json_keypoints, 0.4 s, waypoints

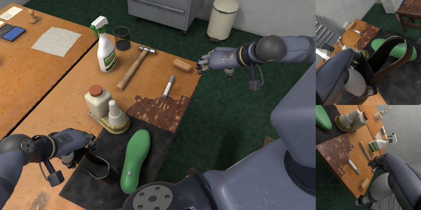R 468 -141 247, 33 -17 -93, 53 84 4, 90, tips 15 -6 125, 21 99 126, 4 100 126, -13 100 122, -28 99 105. L 356 359 170, 0 0 -100, -48 88 0, 55, tips 16 -12 124, 21 -81 126, 4 -83 125, -12 -78 122, -28 -79 109. Camera 25 256 830, 53 -23 -81, -35 -93 3
{"right": {"points": [428.2, -120.3, 358.3, 438.9, -187.5, 245.1, 497.8, -94.4, 249.1], "thumb": [15.1, -5.7, 124.5], "index": [20.7, 99.4, 125.9], "middle": [4.4, 99.6, 125.6], "ring": [-12.6, 99.8, 121.8], "little": [-27.8, 99.1, 105.2]}, "left": {"points": [355.9, 358.2, 289.5, 338.0, 391.4, 169.7, 373.6, 325.6, 169.4], "thumb": [15.8, -12.0, 124.4], "index": [20.8, -81.1, 125.6], "middle": [4.1, -82.5, 125.3], "ring": [-12.3, -78.0, 122.1], "little": [-27.7, -78.9, 109.1]}}

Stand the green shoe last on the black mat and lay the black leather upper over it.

{"right": {"points": [428.3, -120.4, 358.2, 438.8, -187.8, 245.0, 498.0, -94.1, 249.0], "index": [20.6, 99.3, 125.9], "middle": [4.4, 99.8, 125.6], "little": [-27.7, 99.3, 105.1]}, "left": {"points": [351.4, 323.4, 292.1, 343.0, 359.5, 172.1, 357.7, 287.4, 172.0], "thumb": [15.2, -13.2, 124.3], "index": [20.9, -81.7, 125.6], "middle": [4.1, -82.4, 125.2], "ring": [-12.1, -76.7, 122.0], "little": [-27.5, -78.6, 109.1]}}
